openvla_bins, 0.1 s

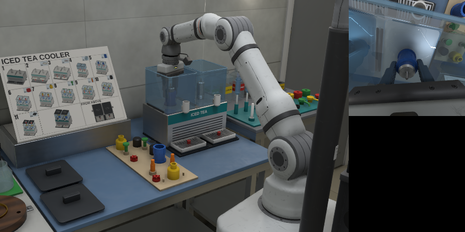R -16 -90 1656, -2 93 35, -62 27 -74, 45. Camera 691, 2 -94 -35

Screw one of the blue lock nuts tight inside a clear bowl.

128 128 128 128 128 128 138
